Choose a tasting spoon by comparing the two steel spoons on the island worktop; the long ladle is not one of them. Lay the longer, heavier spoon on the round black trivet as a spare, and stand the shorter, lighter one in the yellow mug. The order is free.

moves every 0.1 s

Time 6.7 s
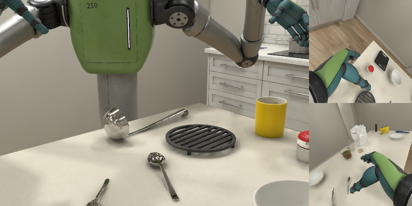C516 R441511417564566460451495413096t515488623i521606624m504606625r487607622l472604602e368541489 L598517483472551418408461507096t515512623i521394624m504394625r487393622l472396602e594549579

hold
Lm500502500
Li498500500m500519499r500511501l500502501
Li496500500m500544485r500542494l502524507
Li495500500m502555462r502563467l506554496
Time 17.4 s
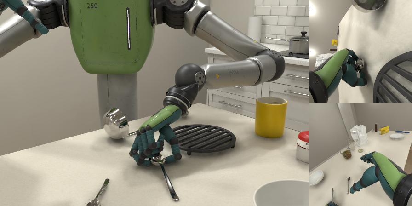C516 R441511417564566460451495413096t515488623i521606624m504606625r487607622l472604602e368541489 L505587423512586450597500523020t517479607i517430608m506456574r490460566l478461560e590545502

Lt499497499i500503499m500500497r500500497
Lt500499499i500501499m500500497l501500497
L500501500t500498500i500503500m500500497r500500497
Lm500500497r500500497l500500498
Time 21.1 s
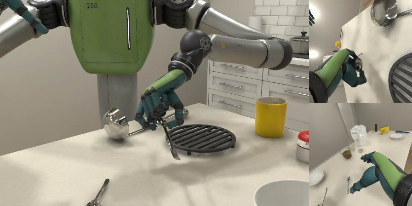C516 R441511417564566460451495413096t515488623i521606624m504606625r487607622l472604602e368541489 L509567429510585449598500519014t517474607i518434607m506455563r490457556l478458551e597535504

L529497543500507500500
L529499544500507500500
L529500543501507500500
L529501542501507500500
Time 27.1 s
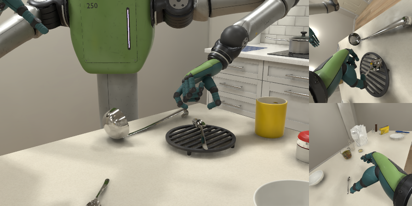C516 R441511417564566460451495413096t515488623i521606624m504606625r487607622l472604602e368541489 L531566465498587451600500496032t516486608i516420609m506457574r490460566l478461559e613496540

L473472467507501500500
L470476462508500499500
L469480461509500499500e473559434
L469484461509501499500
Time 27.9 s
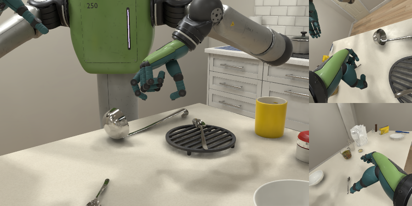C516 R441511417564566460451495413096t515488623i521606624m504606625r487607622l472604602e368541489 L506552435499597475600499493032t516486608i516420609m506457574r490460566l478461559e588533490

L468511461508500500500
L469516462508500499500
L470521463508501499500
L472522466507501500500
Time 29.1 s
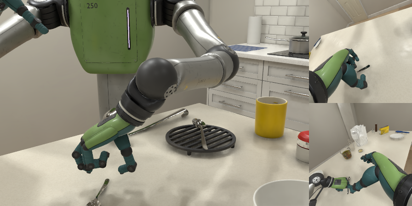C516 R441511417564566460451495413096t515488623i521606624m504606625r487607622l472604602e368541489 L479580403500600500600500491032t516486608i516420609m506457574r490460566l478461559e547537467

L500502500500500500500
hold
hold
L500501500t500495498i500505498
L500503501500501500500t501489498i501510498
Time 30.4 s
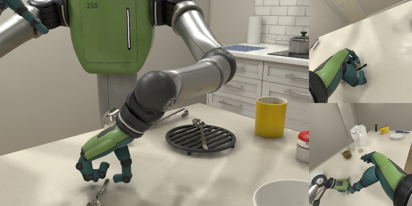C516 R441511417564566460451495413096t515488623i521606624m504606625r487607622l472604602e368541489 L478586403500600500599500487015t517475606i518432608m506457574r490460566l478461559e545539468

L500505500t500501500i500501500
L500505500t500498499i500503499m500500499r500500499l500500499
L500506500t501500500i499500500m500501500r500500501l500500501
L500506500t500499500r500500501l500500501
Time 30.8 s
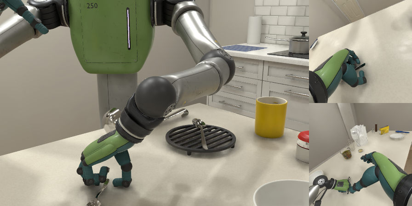C516 R441511417564566460451495413096t515488623i521606624m504606625r487607622l472604602e368541489 L478588403500600500599500487013t517474606i518435606m506457574r490460566l479461559e545540468

L500500500i499498501m500500501
Lt500499501i499497502
Lr500500499
hold
Li499497501
hold
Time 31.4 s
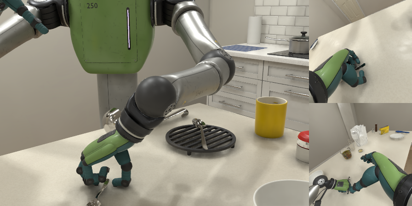C516 R441511417564566460451495413096t515488623i521606624m504606625r487607622l472604602e368541489 L478588403500600500599500487014t517473606i517432607m506457575r490460566l479461560e545540468

Lt500497500i500501501
Lt500495500i500504501
hold
Li501505500
L501500500i501505500
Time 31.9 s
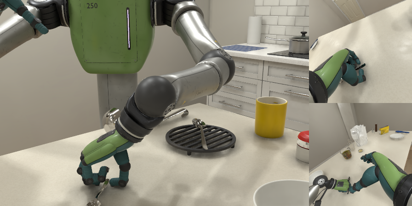C516 R441511417564566460451495413096t515488623i521606624m504606625r487607622l472604602e368541489 L478588403500600500599500487008t517469606i518436608m506457575r490460566l479461560e545540468

Lt501499500i501505500
Lt500498500i500505500
Lt500497500i500505500
Lt500497500i500505500
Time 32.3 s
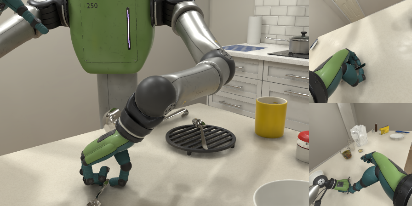C516 R441511417564566460451495413096t515488623i521606624m504606625r487607622l472604602e368541489 L478588403500600500599500487002t517467607i518443608m506457575r490460566l479461560e545540468

Lt500497500i500505500
Lt500497500i500505500
Lt500501500i500501500
Lt500499498i500502498m500500499l500500499
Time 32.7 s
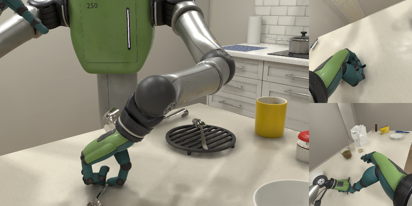C516 R441511417564566460451495413096t515488623i521606624m504606625r487607622l472604602e368541489 L478588403500600500599500487000t517465607i519446609m506457575r490460566l479461560e545540468

Lt501497497i501503497m500500497r500500497l501500497
hold
L500501499t501496498i501504499m500500497r500500497l501500497
Lm500500497r500500497l500500497
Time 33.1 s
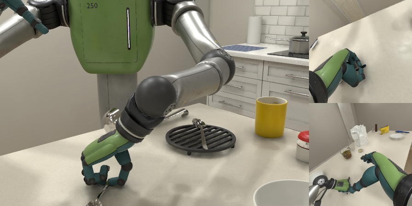C516 R441511417564566460451495413096t515488623i521606624m504606625r487607622l472604602e368541489 L478588403500600500599500487000t518465606i519446607m506457571r490460563l479461557e545540468

Lm500500497
Lt500496498m500500497r500500497l500499498
hold
Lm500500497r500499498l500499498
hold
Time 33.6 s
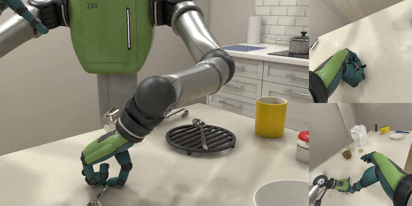C516 R441511417564566460451495413096t515488623i521606624m504606625r487607622l472604602e368541489 L478588403500600500599500487000t518465606i520447608m506457567r490460559l479460553e545540468

L500500500
Lm500499498r500499499l500499499
L500501500
hold
hold
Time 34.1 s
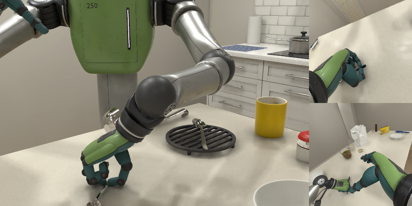C516 R441511417564566460451495413096t515488623i521606624m504606625r487607622l472604602e368541489 L478588403500600500599500487000t518465606i520447608m506456564r490459558l478459552e545540468

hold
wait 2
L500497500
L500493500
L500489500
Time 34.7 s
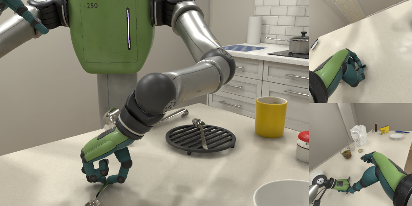C516 R441511417564566460451495413096t515488623i521606624m504606625r487607622l472604602e368541489 L478586403500600500599500487000t518465606i519447608m506456564r490459558l478459552e545540468

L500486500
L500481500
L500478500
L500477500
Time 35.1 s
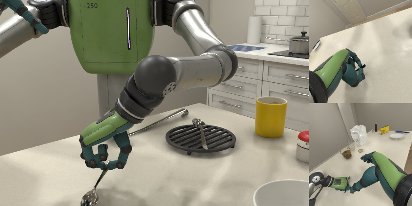C516 R441511417564566460451495413096t515488623i521606624m504606625r487607622l472604602e368541489 L478577403500600500599500487000t517465606i519447608m506456564r490459558l478459552e546537467

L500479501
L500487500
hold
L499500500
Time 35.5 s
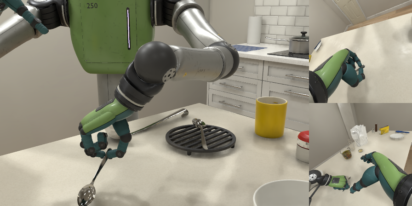C516 R441511417564566460451495413096t515488623i521606624m504606625r487607622l472604602e368541489 L478573403500600500599500487000t517465606i520447608m506456564r490459558l478459552e547535466

hold
L501498501
L505488504501499500500
L511477508502498500500
L523472516504496501500
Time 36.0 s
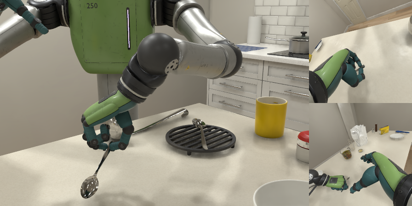C516 R441511417564566460451495413096t515488623i521606624m504606625r487607622l472604602e368541489 L480569404500600501599500488000t517465606i520447608m506456564r490459558l478459552e550534467

L533473525507495501500e538496512
L539475529509494501500
L539475529509494502500
L540476529509494502500
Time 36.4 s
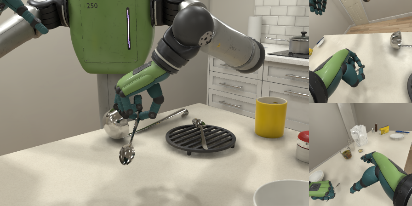C516 R441511417564566460451495413096t515488623i521606624m504606625r487607622l472604602e368541489 L496556417497599512600503497000t517465606i520447608m506456564r490459558l478459552e567533473

L540478529509494501500
L540479530509494501500
L541479531510493502500
L542480531510493502500e536491529
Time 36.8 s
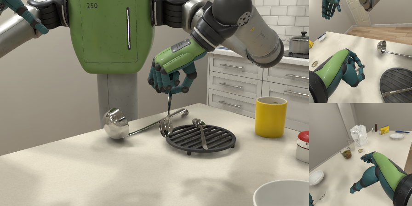C516 R441511417564566460451495413096t515488623i521606624m504606625r487607622l472604602e368541489 L514546431493597524600505508000t517465606i520447608m506456564r490459558l478459552e582531484

L541482530510494502500e533489530
L543483531510494501500
L543485531509494501500
L542486531509493502500
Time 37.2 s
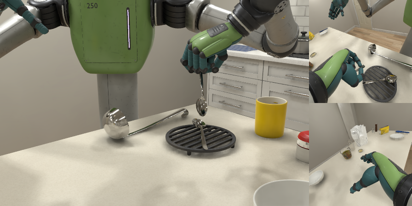C516 R441511417564566460451495413096t515488623i521606624m504606625r487607622l472604602e368541489 L532539444488593536598505518000t517465606i520447608m506456564r490459558l478459552e597526498

L543487532510493502500
L544489532510494501500
L544490532510494501500
L542492532510494502500
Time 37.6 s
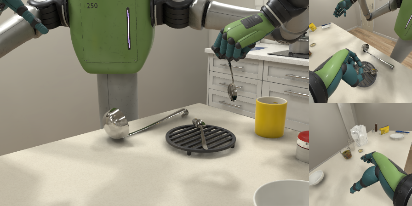C516 R441511417564566460451495413096t515488623i521606624m504606625r487607622l472604602e368541489 L551533459482586547596504529000t517465606i520447608m506456564r490459558l478459552e608518517

L542493531509493502500
L540494529509494501500
L539495528509494501500
L536497526508495501500
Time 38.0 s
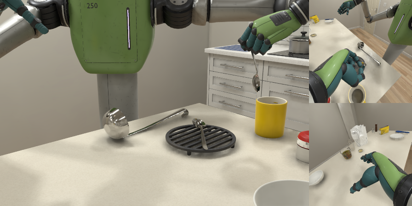C516 R441511417564566460451495413096t515488623i521606624m504606625r487607622l472604602e368541489 L566531471475580555593503538000t517465606i520447608m506456564r490459558l478459552e613503535

L533499524507495501500
L522506516504497500500
L511512509502499500500
L504509504
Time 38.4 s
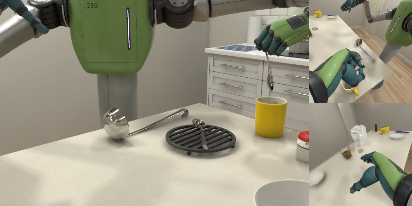C516 R441511417564566460451495413096t515488623i521606624m504606625r487607622l472604602e368541489 L578532480470574560590500544000t517465606i520447608m506456564r490459558l478459552e613493543

hold
hold
Lt502496498r499499499
L500502499
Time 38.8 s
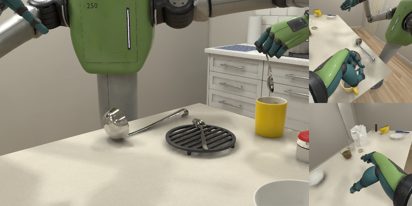C516 R441511417564566460451495413096t515488623i521606624m504606625r487607622l472604602e368541489 L579533481471574560590500544000t518465606i520447608m506456564r490458558l478459552e613493543

L501511499
L502521499501500500500
L502527499
L501528499t499497499i500502499
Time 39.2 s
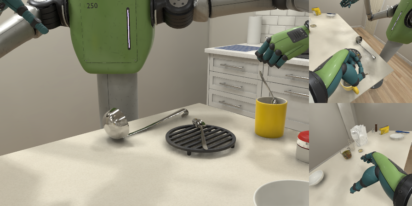C516 R441511417564566460451495413096t515488623i521606624m504606625r487607622l472604602e368541489 L579541480471574561590500544000t519462605i520450607m506456564r490458557l478459552e613495541

L500528499i500502499
L500522499
Lt499497499i500502499
hold
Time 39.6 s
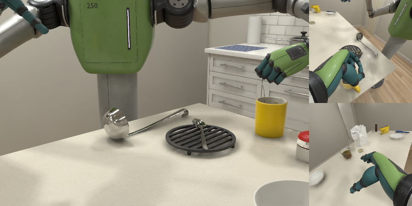C516 R441511417564566460451495413096t515488623i521606624m504606625r487607622l472604602e368541489 L579550480470574561590500544000t518462605i519450607m506456564r490458557l478459552e613497540

hold
L500500500t500499500i500501500m500500501r500500501l501500501
Lm500500502r500500502l501501502
Lm500500503r500501502
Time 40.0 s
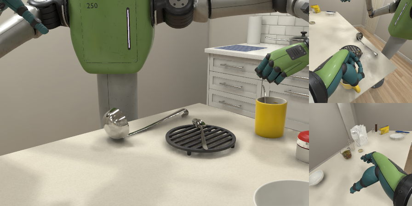C516 R441511417564566460451495413096t515488623i521606624m504606625r487607622l472604602e368541489 L579550480471574561590500544000t518462605i519449607m506456565r490458558l479459553e613497540

Li500502499r500501502l500501502
L500497500t500499500i500501499m500500502
L499486500t499505501i499493500m500500502r500500502l500500502
L497475497498500499500t499512502i498484501m500500502r500499503l500500503
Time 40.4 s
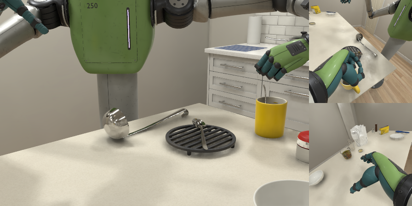C516 R441511417564566460451495413096t515488623i521606624m504606625r487607622l472604602e368541489 L579546480471574561590500544000t517464606i519446607m507456568r490459561l478460555e613496540

L491469489494500497500t499518501i498481501m500500502r500500504l500500503
L484468482490500495500i498483500m500500502r500500502
L479469479487500494500m500500505r500500502l500500502
L479473479487500494500r500500502
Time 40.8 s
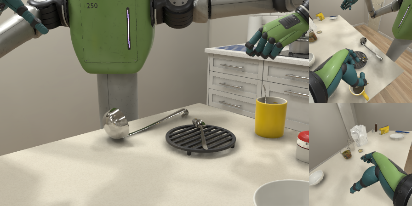C516 R441511417564566460451495413096t515488623i521606624m504606625r487607622l472604602e368541489 L572533472477585548590500543024t517480607i517426608m506456572r490458564l478460558e613497540

L481476479488500495500l501500501
L484482483490500496500m500500501r500501501l501501501
L488486487492500497500
L492491492495499498500
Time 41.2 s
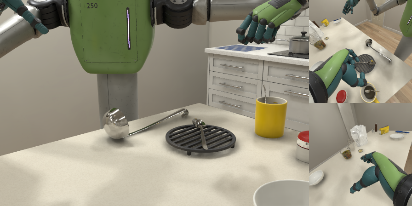C516 R441511417564566460451495413096t515488623i521606624m504606625r487607622l472604602e368541489 L566525464483592536590500543024t517480607i516426608m506456574r490459566l479461560e613503535

L497496496498499499500
L499499499
hold
hold
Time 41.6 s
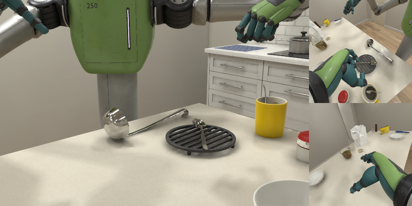C516 R441511417564566460451495413096t515488623i521606624m504606625r487607622l472604602e368541489 L565525464483592535590500544024t517480607i516425608m506456574r490459566l479461560e613503534

hold
hold
hold
hold
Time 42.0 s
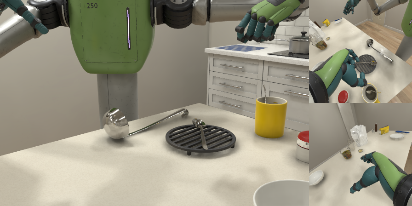C516 R441511417564566460451495413096t515488623i521606624m504606625r487607622l472604602e368541489 L565525464483592535590500544024t517480607i516425608m506456574r490459566l479461560e613503534

hold
hold
hold
hold
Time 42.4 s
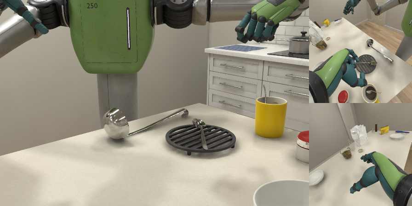C516 R441511417564566460451495413096t515488623i521606624m504606625r487607622l472604602e368541489 L565525464483592535590500544024t517480607i516425608m506456574r490459566l479461560e613503534

done
